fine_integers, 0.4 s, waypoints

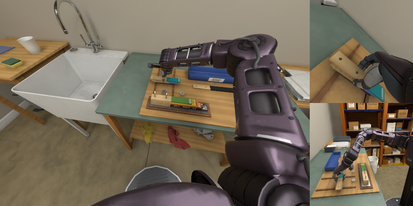R 624 -160 900, 0 2 -100, 94 -35 -1, 29, tips 13 18 105, 20 59 106, 5 59 105, -9 35 47, -18 35 43. Base. Camera 126 -16 1305, 61 -11 -79, -18 -98 0
62425,-16044,89985,-25652,-17863,-103,2906,1252,1770,10451,2013,5925,10560,514,5946,10532,-862,3549,4700,-1817,3476,4279,0,0,0

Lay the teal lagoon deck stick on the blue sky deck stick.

62435,-15993,89894,-25669,-17863,-132,2746,1322,1658,10458,2005,6040,10561,480,6027,10543,-887,3527,4683,-1782,3477,4269,-4,7,0
